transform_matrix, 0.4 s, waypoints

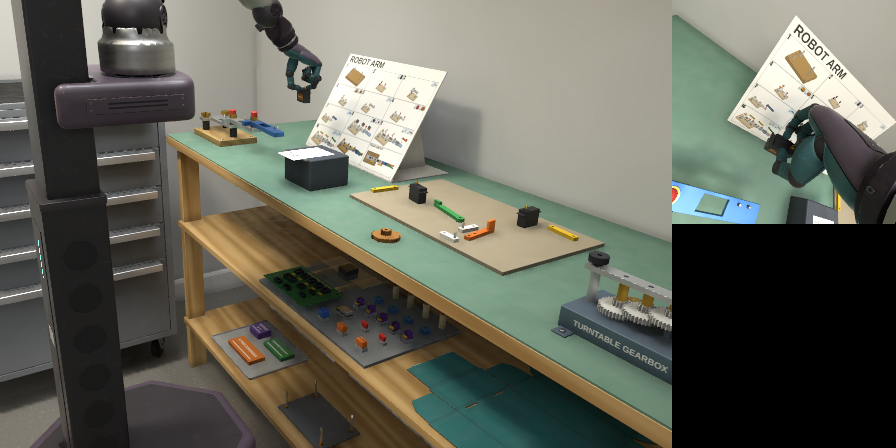R 567 224 1028, 0 0 -100, 100 -5 0, 7, tips 18 31 107, 19 61 108, 7 45 62, -10 43 56, -22 42 51. Base. Camera -299 -1248 1301, 52 78 -36, 84 -54 4
matrix: 0.048 0.999 0.002 0.567 0.999 -0.048 -0.004 0.224 -0.004 0.002 -1.000 1.028; gripper: 0.007; thumb: 0.018 0.031 0.107; index: 0.019 0.061 0.108; middle: 0.007 0.045 0.062; ring: -0.010 0.043 0.056; little: -0.022 0.042 0.051
base: 0.000 0.000 0.000

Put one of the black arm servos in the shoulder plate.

matrix: 0.008 1.000 -0.001 0.511 1.000 -0.008 -0.006 0.370 -0.006 -0.001 -1.000 1.028; gripper: 0.000; thumb: 0.018 0.037 0.104; index: 0.020 0.053 0.104; middle: 0.007 0.044 0.063; ring: -0.010 0.044 0.055
